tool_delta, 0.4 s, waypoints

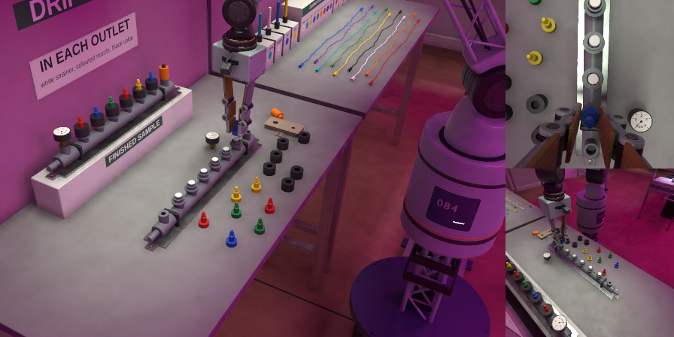R -12 793 1295, -1 100 -2, -83 1 56, 26. Base. Camera 919, 2 59 81, 100 -4 0

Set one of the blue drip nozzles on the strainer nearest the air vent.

R493505504499498499497 B500500500
